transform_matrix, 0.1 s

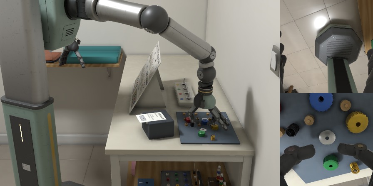R 155 -725 35, 0 0 -100, 11 -99 0, 31, tips 0 -25 129, 23 101 131, 0 24 131, -23 99 132. L 453 171 112, 0 0 -100, 0 -100 0, 126, tips 0 76 145, 23 -74 147, 0 -74 147, -23 -74 147. Base. Camera -1171 -1075 721, 83 41 -37, 44 -90 -1
right matrix: 0.993 0.114 -0.001 0.155 0.114 -0.993 0.001 -0.725 -0.001 -0.002 -1.000 0.035; gripper: 0.031; thumb: 0.000 -0.025 0.129; index: 0.023 0.101 0.131; middle: 0.000 0.024 0.131; ring: -0.023 0.099 0.132
left matrix: 1.000 0.001 -0.002 0.453 0.001 -1.000 0.001 0.171 -0.002 -0.001 -1.000 0.112; gripper: 0.126; thumb: 0.000 0.076 0.145; index: 0.023 -0.074 0.147; middle: 0.000 -0.074 0.147; ring: -0.023 -0.074 0.147
base: 0.000 0.000 0.000

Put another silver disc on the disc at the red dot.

right matrix: 0.993 0.115 -0.001 0.156 0.115 -0.993 0.002 -0.726 -0.001 -0.002 -1.000 0.023; index: 0.023 0.103 0.128; middle: 0.000 0.024 0.130; ring: -0.023 0.102 0.129
left matrix: 1.000 0.000 -0.002 0.454 0.000 -1.000 0.000 0.170 -0.002 0.000 -1.000 0.112
